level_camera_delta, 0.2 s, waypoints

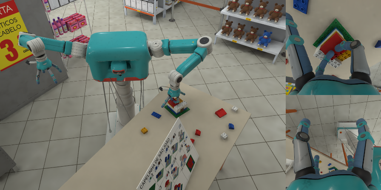R -585 811 1006, 0 100 0, 69 0 72, 126, tips 0 -73 123, 72 0 123, 0 72 123, -72 0 123. L 175 1062 1016, 1 100 -1, -58 2 82, 7, tips 0 14 111, 97 0 108, 0 -7 112, -96 0 109. Base. Camera 1137, -2 70 71, 100 3 0

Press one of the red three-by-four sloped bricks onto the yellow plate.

R500500500i500500500m500500500 L500505500501500500493t500495499i500500500m500504499r500500500 B500500500
